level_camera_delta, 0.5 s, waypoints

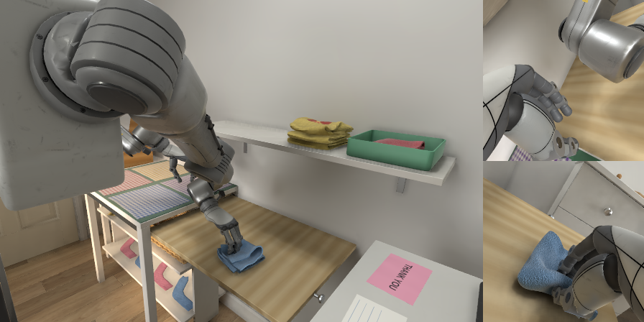R -16 551 818, 24 95 -18, 60 -29 -74, 8, tips 18 43 132, 24 66 135, 7 68 135, -11 66 132. L -213 388 1033, 12 98 13, -99 13 -10, 31, tips 15 -27 135, 25 -74 135, 7 -74 135, -11 -75 132. Base. Camera 1299, 1 29 96, 100 -2 0

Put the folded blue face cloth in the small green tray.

R502491498500500500492t500513495i499490497m500495498r500498500 L500500500500500500501t500500500i500500500m500500500 B500500500
